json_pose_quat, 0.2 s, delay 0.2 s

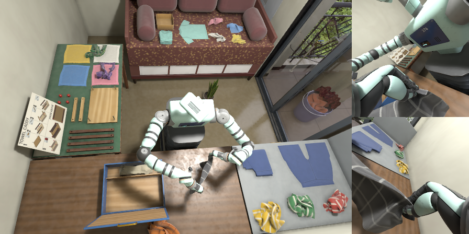R 595 -19 242, 5 8 -100, 58 81 9, 0, tips 12 31 105, 18 42 105, 3 41 106. L 369 126 242, -20 -16 -97, 34 91 -22, 0, tips 9 -33 104, 20 -36 103, 3 -43 106. Base. Camera 720 -303 1580, -44 13 -89, 10 99 9
{"right": {"position": [0.595, -0.019, 0.242], "rotation": [0.014, 0.303, 0.952, 0.044], "gripper": 0.000, "thumb": [0.012, 0.031, 0.105], "index": [0.018, 0.042, 0.105], "middle": [0.003, 0.041, 0.106]}, "left": {"position": [0.369, 0.126, 0.242], "rotation": [0.085, -0.183, -0.974, 0.099], "gripper": 0.000, "thumb": [0.009, -0.033, 0.104], "index": [0.020, -0.036, 0.103], "middle": [0.003, -0.043, 0.106]}, "base": [0.000, 0.000, 0.000]}

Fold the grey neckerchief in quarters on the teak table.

{"right": {"position": [0.591, -0.027, 0.269], "rotation": [0.014, 0.318, 0.947, 0.043], "thumb": [0.014, 0.052, 0.098], "index": [0.016, 0.029, 0.100], "middle": [0.004, 0.034, 0.102]}, "left": {"position": [0.376, 0.128, 0.237], "rotation": [0.080, -0.178, -0.972, 0.130], "thumb": [0.014, -0.049, 0.098], "index": [0.016, -0.029, 0.100], "middle": [0.004, -0.036, 0.102]}}
